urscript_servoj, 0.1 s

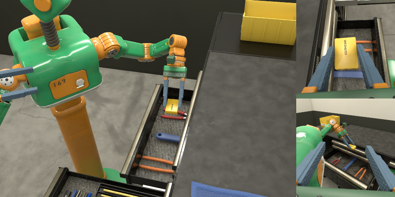R joints 42 42 38 130 -43 93 11, 214 -115 494, 13 99 -11, 98 -14 -11, 80. L joints -23 47 59 118 -84 96 -40, 310 307 248, 55 -46 -70, -64 -76 -1, 43. Torso joints 812. Camera 1064 -138 1114, -66 31 -69, 48 87 -7
servoj([0.7330, 0.7244, 0.6608, 2.2668, -0.7525, 1.6182, 0.1979]) # right
rq_move(0) # right
servoj([-0.4004, 0.8126, 1.0289, 2.0588, -1.4741, 1.6673, -0.6901]) # left
rq_move(117) # left
set_torso([0.812])

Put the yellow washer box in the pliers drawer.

servoj([0.7341, 0.7255, 0.6601, 2.2667, -0.7537, 1.6169, 0.1987]) # right
servoj([-0.5584, 0.6722, 1.1086, 2.0467, -1.4529, 1.6971, -0.9169]) # left
rq_move(149) # left
